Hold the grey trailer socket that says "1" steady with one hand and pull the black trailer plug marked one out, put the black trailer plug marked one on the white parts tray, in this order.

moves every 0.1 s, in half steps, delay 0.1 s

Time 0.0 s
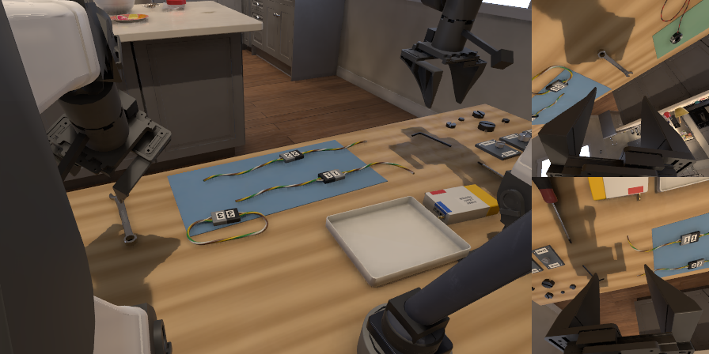C534 R590564414499600501407499463075 L439572355483583552413462532075

hold
R486502506503486506500 L519500509501504493500
R467506515506466511496 L549500524502512483496
R440512521511444518500 L584496548505524474500
R415518524514426521497 L613492572507534469500
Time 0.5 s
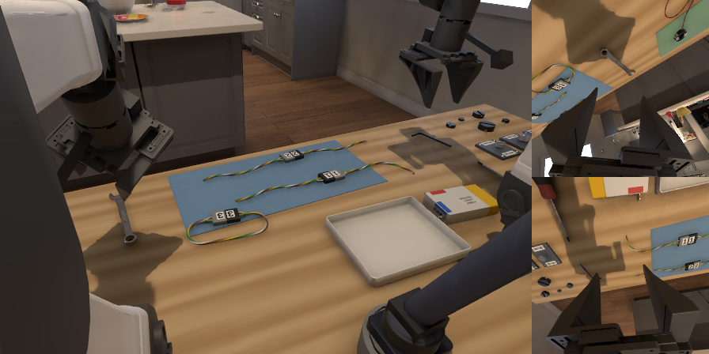C534 R587565415497600502411498454071 L444572358489584553413465536071

R400524522514416524500 L635490587509542467500
R393528521516412523500 L644490595510546466495
R393534518516410523500 L649492598511548464500
R393538518516408523495 L649496598510548463500
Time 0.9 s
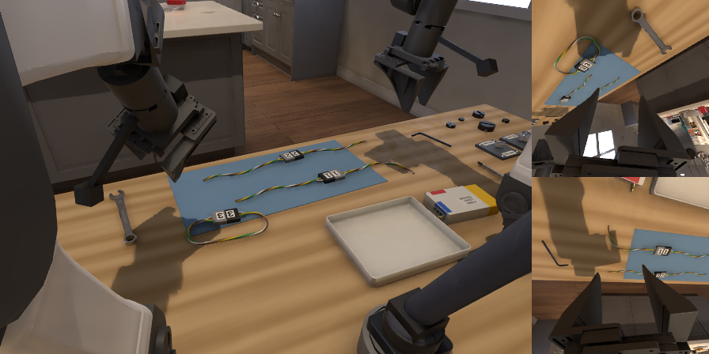C534 R575568416488599503433494426069 L460572368510583554419475553066

R396542518516408523500 L651500596509550464500
R399546515518408525500 L648502593510552466495
R401552512518408525500 L648508591510552466500
R404556509517408526495 L646514586511552467500
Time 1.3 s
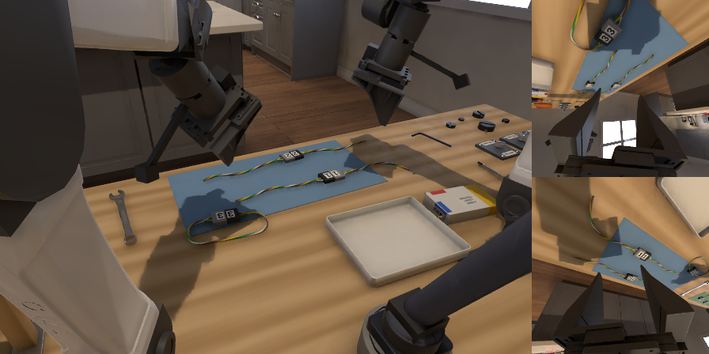C534 R560575415477597500475494403064 L484574382538579549432488573061

R407560506515408525500 L643524584511552467500
R414564502514412524500 L637532578509550467496
R425562499512422519500 L623538570507546471500
R439558495509434517500 L606542563505540474500
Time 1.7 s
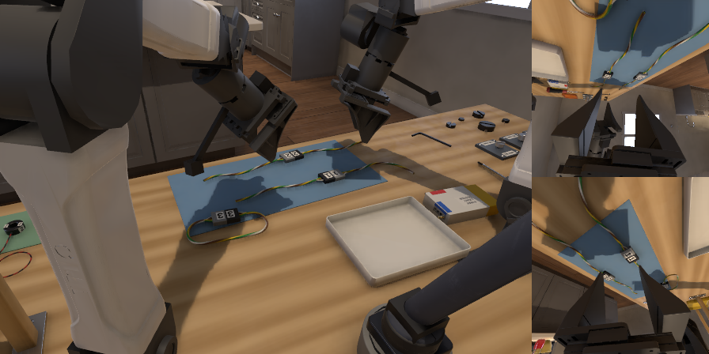C534 R550583414471595493511496401059 L500579392556573539447495585057

R453548495506448514500 L584538551504532481500
R464538494505462510497 L562532539502524486500
R474526498502474507500 L543520527
R482516499 L528510517
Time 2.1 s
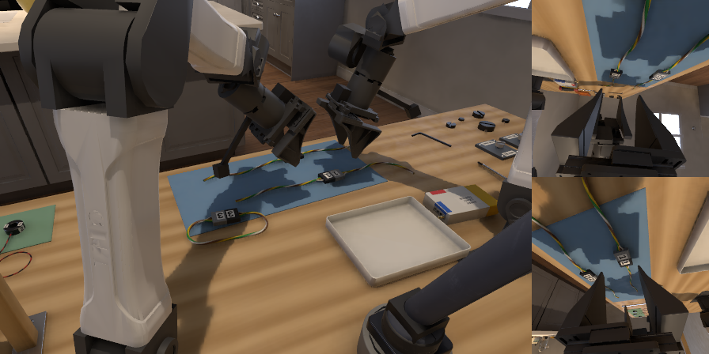C534 R544590412469594487534499406056 L512586399567568530460499591057

R487510502502490504500
hold
L507498507
hold
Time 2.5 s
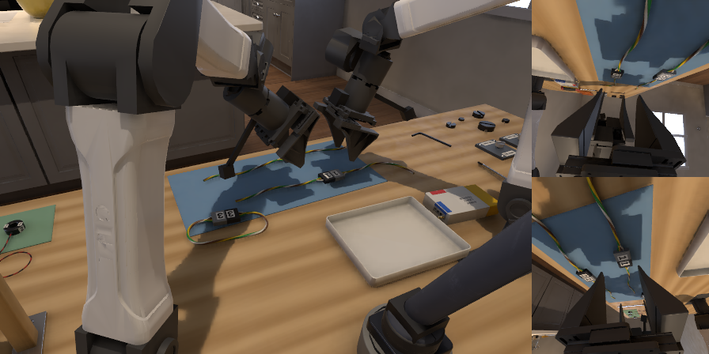C534 R543592412469594486538500408056 L514587400568567529462500592057

R494502500500496503497
R489518500 L504498504
R479542502500494500500
R473562500500492497500
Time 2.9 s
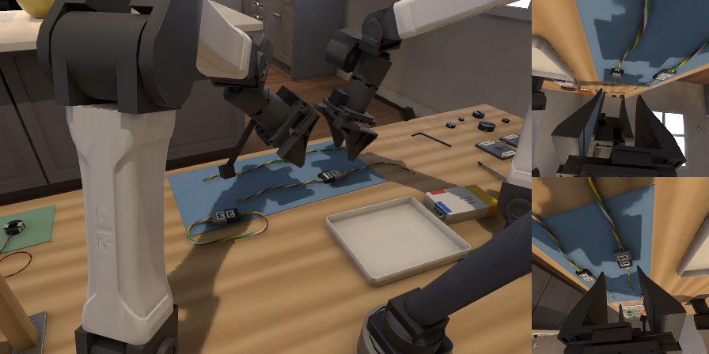C534 R543592412469594486539499408053 L514587400568567529462500592057

R473568500500490494497
R480560501500492494500
R490548502501494496500
R496534502500496497500
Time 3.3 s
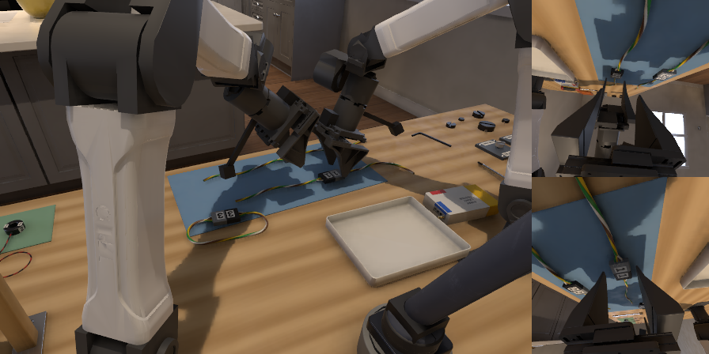C534 R540603410473595482543495410050 L514587400568567529462500592057

R497520503501496499500
hold
R497508506
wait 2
R497508506503498500460
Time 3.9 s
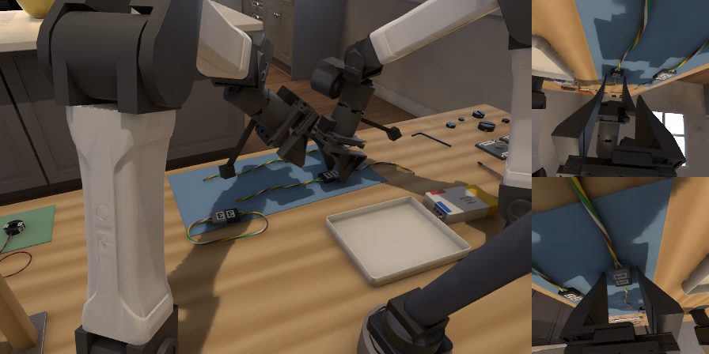C534 R540604410474595481543494410049 L514587400568567529462500592057

R497508506503498500460
R497508506503498500460
hold
R495506506502498504500 L507498504503502497500
R486500503495496517500 L520496513503500491500
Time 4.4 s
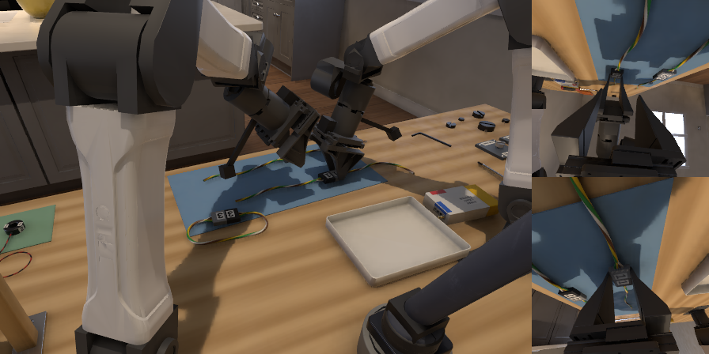C534 R540604410474595481543494410031 L514587400568567529462499592057

R479494499490494532500 L535496521504498487496
R473486497485490549500 L552502529504498484500
R469480496482490557500 L563506532502498483500
R470476497481490564500 L572510534504500481500
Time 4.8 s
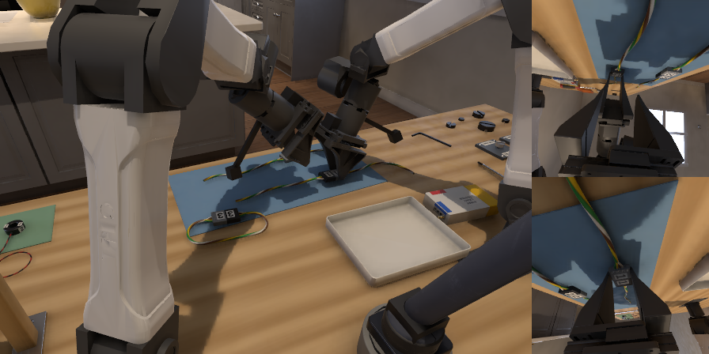C534 R540604410462589476544495410031 L519588402571564529462501592053

R474474498481490564500 L572514534502500483497
R484480499481494562500 L570520530502502483500
R494488503484496553500 L568524527501502484500
R500496506486498542500 L559526522501502487500
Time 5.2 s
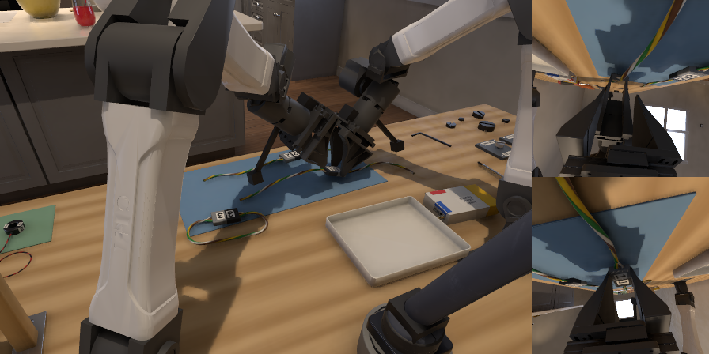C534 R540602410441574467545497411031 L529592406575560528463503593050

R506502505491500527500 L550524519500502489500
R504506504496500516500 L539518517
L529512513500502492497
R504508504 L522506509500500494497
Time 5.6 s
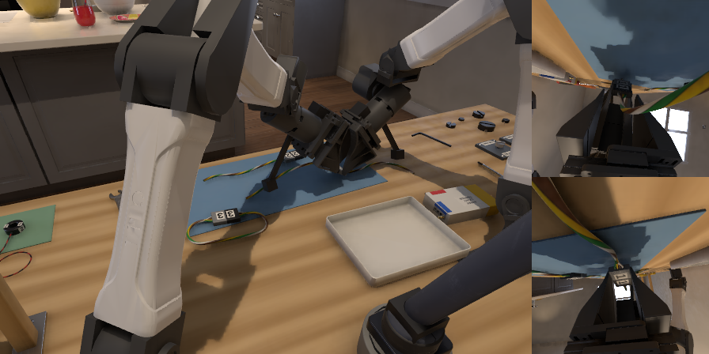C534 R540601411432564464545498411031 L535596408577557527464505593049

hold
L510500504501500496500
hold
L504498504
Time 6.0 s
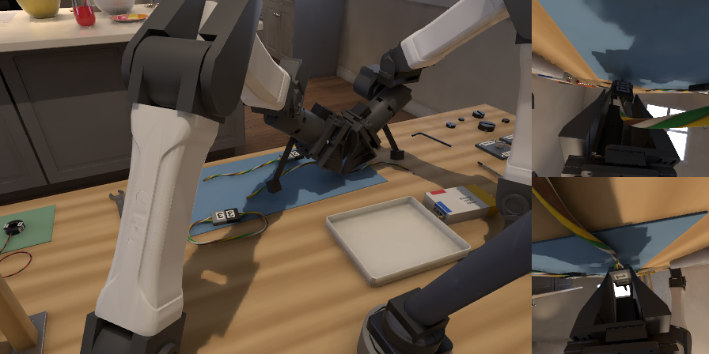C534 R540601411431563464545498410031 L536597408578557527464506593047

hold
hold
hold
L497506500501496501495
L490510499504490504460
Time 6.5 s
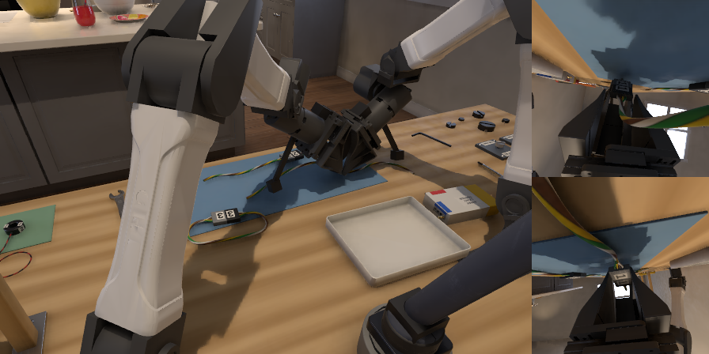C534 R540601411431563464545498410031 L536597408578556527464505593042

L489510500504490504460
L489506500503490503490
L490506502500492503490
R512510505501500493500 L490506499499494504490
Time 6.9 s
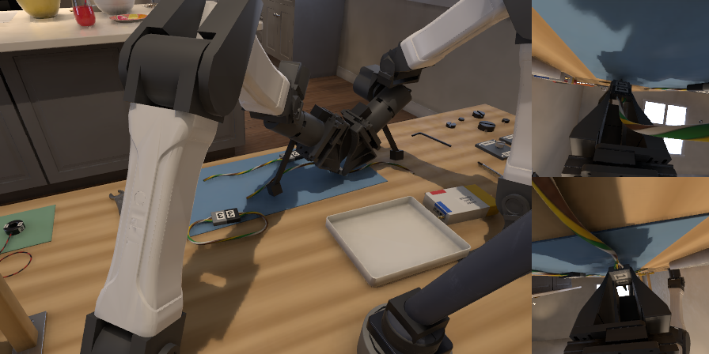C534 R540601411431563464546499411031 L536597409577555531461503592031

R542530514508502474500 L480508501496492507500
R577550523512504451500 L467508500495488512500
R614566530517506431500 L457508499492486514500
R650580538522506411500 L443510496488484519500
R694590546530506388500 L420514489483482525500
R721594553533504373500 L400514478478480529500
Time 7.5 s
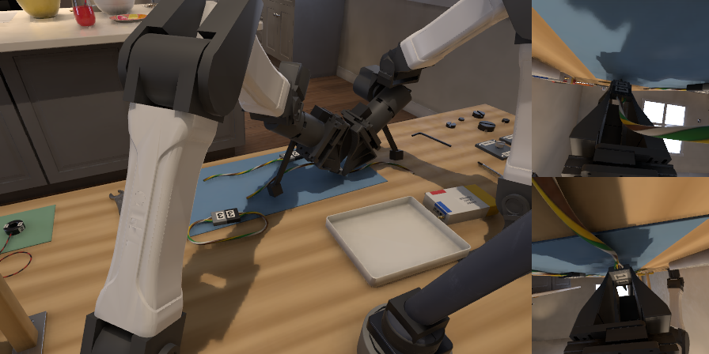C534 R541602411433564464546498411031 L535597409577555533459502591031

R679584546530504394500 L391504464478484526500
R616566531523502428500 L391492453481490521500
R559540522515498460500 L430482449489502506500
R517518511511498485500 L467464456500514494500
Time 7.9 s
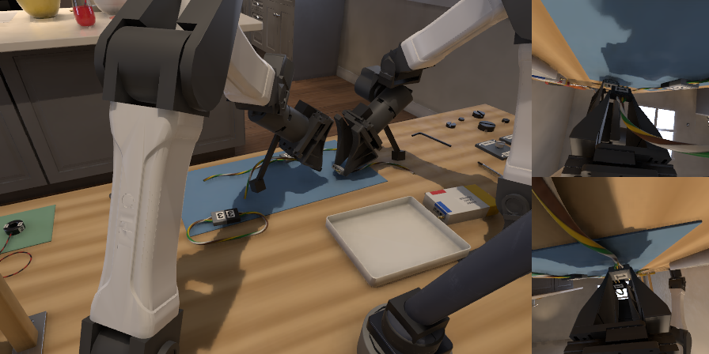C534 R543603411434566464544495410031 L523596408570563535453504588031

R502506504504498496500 L490456472508516486500
R493500505504498501500 L504458484511516485500
R495500506504498501500 L511470491509512487500
hold
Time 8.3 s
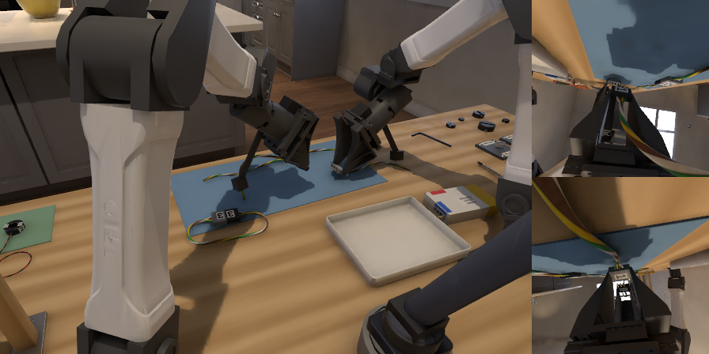C534 R540602411432563464545498411031 L518591403573561532457505590031

hold
hold
R512510508509502481500 L510488493501496501500
R519514512514506464500 L518484478500488506500
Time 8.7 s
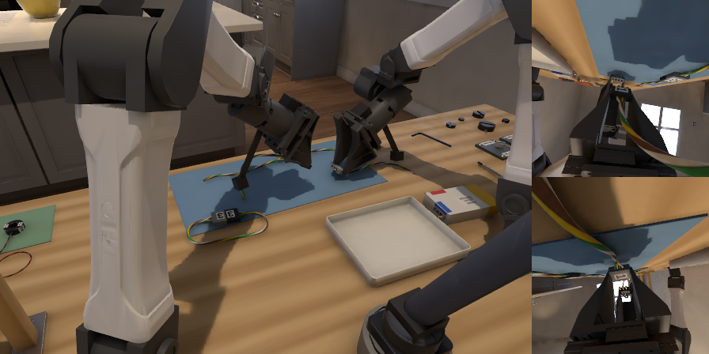C534 R540601410431563463545498411031 L519590402575558531459505591031

R525516515519508450500 L535478456500484508500
R527518515523508440500 L556474440502484510500
R524518509523508434500 L571476432
R520518505522506436500 L581482430502488507500
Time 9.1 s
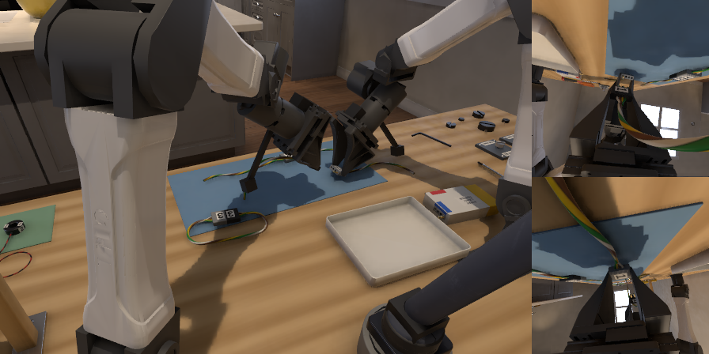C534 R540602411443576468545497411031 L526587394573561532457504590031

R513514501519504447500 L588488432502488507500
R508512500514502461523 L594494434502488507500
R510506498 L600498440
R510502498502504483500 L605506445503490506500
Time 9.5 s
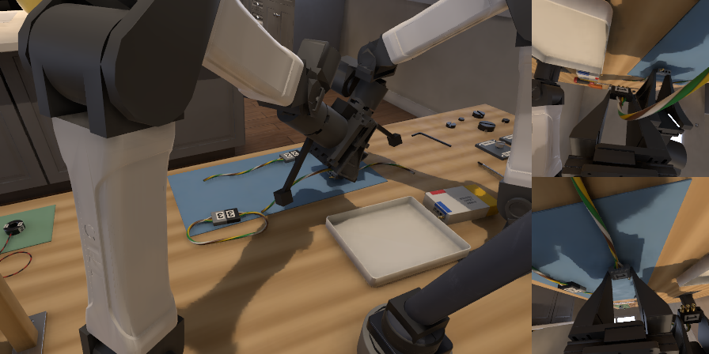C534 R539604410461589476545496411053 L541586381570563532457502590031

R515496492498502487500 L607518446503492503500
R521490484492500488500 L606532448503496503500
R530472476490496490500 L587548453502498504500
R539452476487492493500 L568558459499500504500
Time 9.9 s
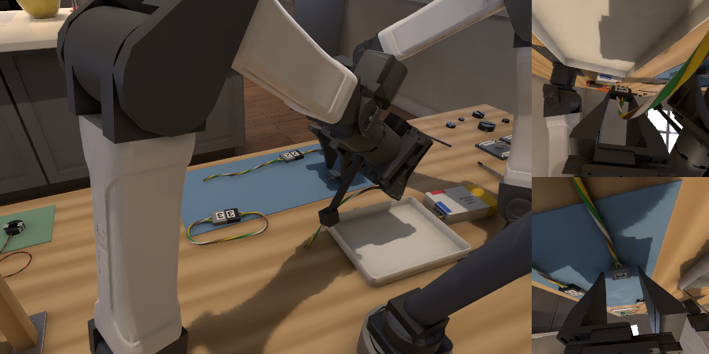C534 R540603410465591477545494411054 L555588371569565531458501591031

R548426487490490499500 L543558471499498504500
R558406502493488505500 L523550484499498504500
R570404519496492507500 L511532494
R579412530497496509500 L506518500
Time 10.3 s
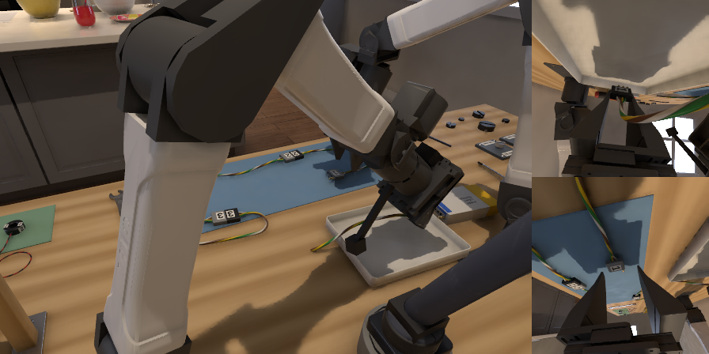C534 R545595411466591475546492411054 L563598364567569528460501592031

R576432533499500507500 L504506504501496499500
R566452529499504504500
R545470517
hold
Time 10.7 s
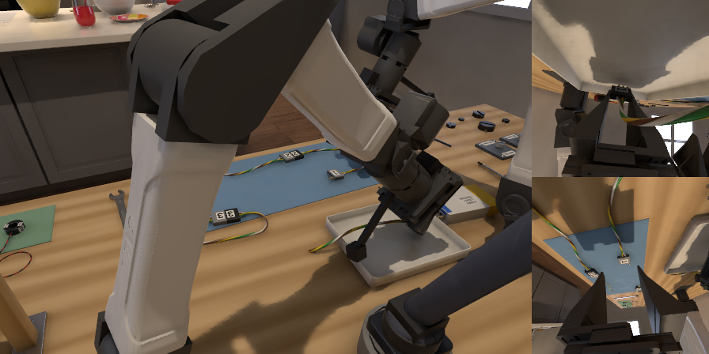C534 R557583418462590478543496410054 L563600364566569528460501592031

R508490497
hold
L504500504
L504508504
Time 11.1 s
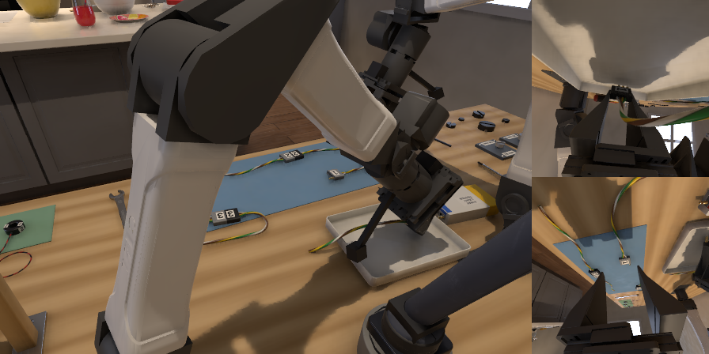C534 R559582419462590477543495410054 L563600364566569529459501591031

L506516505503498497521
L506518505
hold
hold
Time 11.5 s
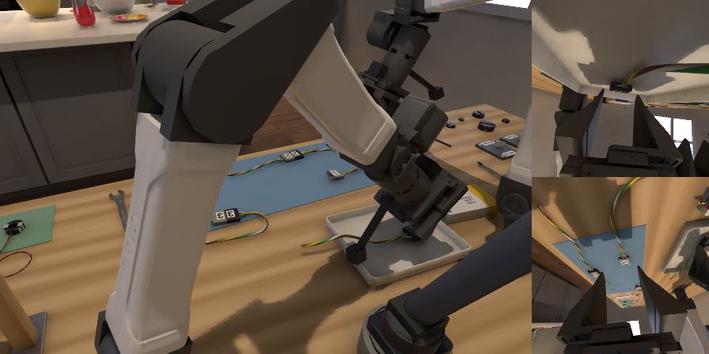C534 R559582419462590477543495410054 L563602364566569529459501591052

L502500504500498500500
L483500489492500512500
L459496476485500527500
L439470463478502542500
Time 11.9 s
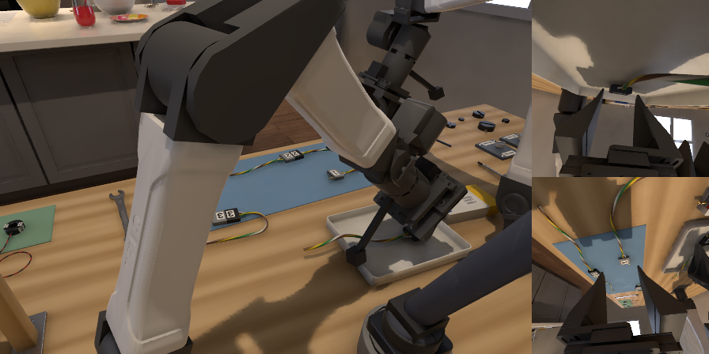C534 R559582419462590477543495410054 L564602364566569529459501591052

L425436458475502550500
L426406465479502549500
L431396471483500542500
L440410480490500532500
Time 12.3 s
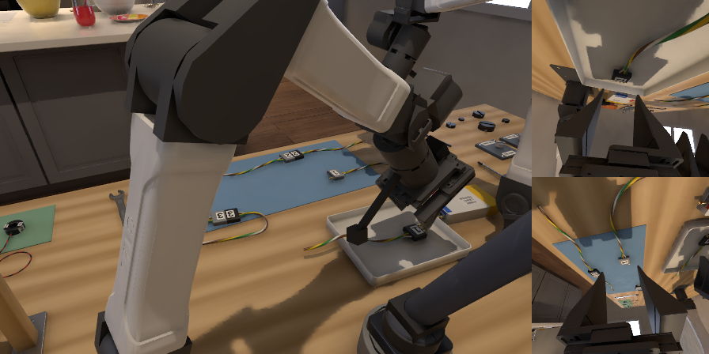C534 R559582419462590477543495410054 L560592363557578525460501591052

L450432486492498523500
L461460489
hold
hold
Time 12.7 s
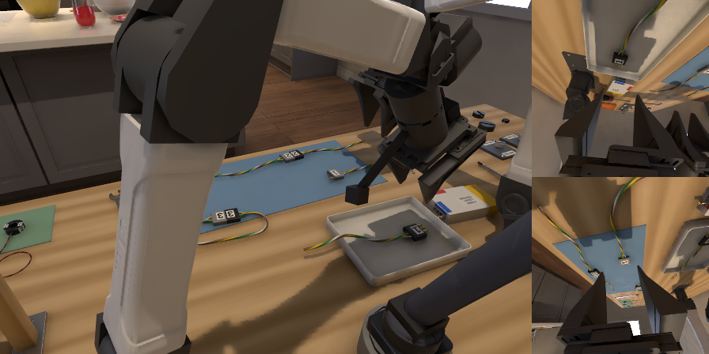C534 R559582419462590477543495410054 L555578362549584523459500591052

hold
hold
hold
hold
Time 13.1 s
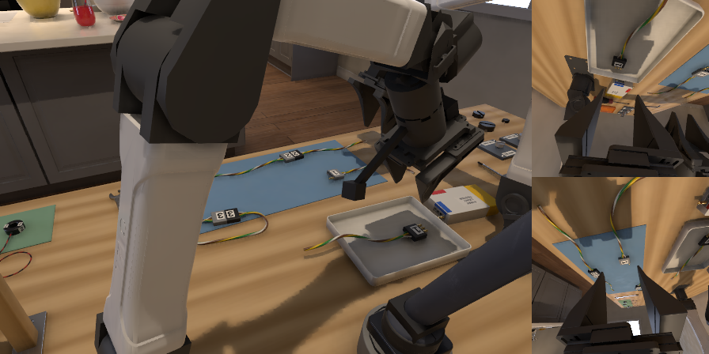C534 R559582419462590477543495410054 L554578361547586521458500591052

hold
L496496502
hold
hold
